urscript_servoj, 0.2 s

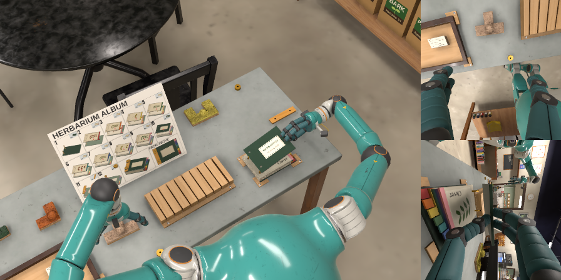R joints 61 63 -39 57 -24 101 77, 493 -271 102, -25 96 -9, -3 8 100, 0, tips 0 -7 145, 12 9 147, -12 8 147. L joints 90 130 -45 136 -53 92 -53, 271 364 243, -1 1 -100, 0 -100 -1, 126, tips 0 75 145, 12 -74 147, -12 -74 147. Torso joints 411. Base. Camera -402 269 1620, 53 -15 -83, -32 -95 -3
servoj([1.0581, 1.1007, -0.6785, 0.9900, -0.4170, 1.7686, 1.3389]) # right
rq_move(255) # right
set_thumb([0.000, -0.007, 0.145]) # right
set_index([0.012, 0.009, 0.147]) # right
set_middle([-0.012, 0.008, 0.147]) # right
servoj([1.5792, 2.2692, -0.7792, 2.3795, -0.9281, 1.6073, -0.9231]) # left
rq_move(0) # left
set_thumb([0.000, 0.075, 0.145]) # left
set_index([0.012, -0.074, 0.147]) # left
set_middle([-0.012, -0.074, 0.147]) # left
set_torso([0.411])
set_base([0.000, 0.000, 0.0000])

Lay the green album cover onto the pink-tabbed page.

servoj([1.0566, 1.0661, -0.6863, 0.9367, -0.4191, 1.7950, 1.3114]) # right
set_thumb([0.000, 0.012, 0.134]) # right
set_index([0.012, -0.008, 0.139]) # right
set_middle([-0.012, -0.008, 0.139]) # right
set_base([0.000, 0.000, -0.0001])
